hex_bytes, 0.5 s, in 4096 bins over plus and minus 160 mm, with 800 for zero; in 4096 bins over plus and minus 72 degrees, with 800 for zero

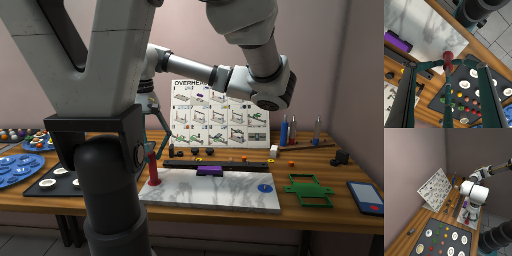R -141 343 676, 0 100 0, -100 0 2, 21, tips 0 -17 199, 16 8 199, -13 8 199. Base. Camera 1253, -2 35 93, 100 5 0

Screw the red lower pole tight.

8008008007FC8004B0DA680075382C8B887A84177688F838800800800
